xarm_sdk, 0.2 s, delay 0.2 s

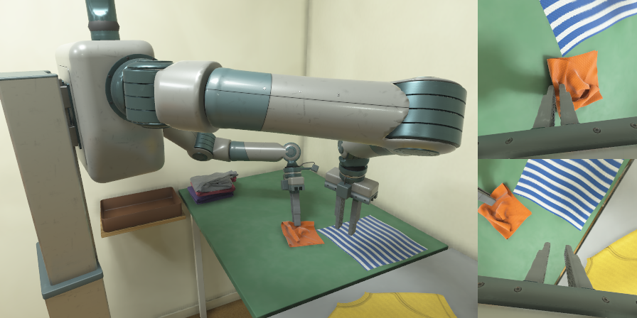R 560 -306 922, 10 11 -99, 17 -98 -9, 30. L 612 -56 800, -18 -35 -92, -44 -81 39, 9. Base. Camera -124 -812 1414, 51 79 -33, 83 -55 -3
right.set_servo_cartesian([559.6, -306.1, 921.6, -174.9, -6.5, 9.4])
right.set_gripper_position(197)
left.set_servo_cartesian([612.1, -56.0, 800.2, 157.0, -0.2, -28.4])
left.set_gripper_position(61)
base.move(0.0, 0.0, 0.0)

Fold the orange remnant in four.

right.set_servo_cartesian([559.6, -306.2, 921.4, -174.8, -6.5, 9.4])
left.set_servo_cartesian([614.5, -50.9, 808.0, 171.2, -0.2, -28.4])
left.set_gripper_position(173)
base.move(0.0, 0.1, 0.0)
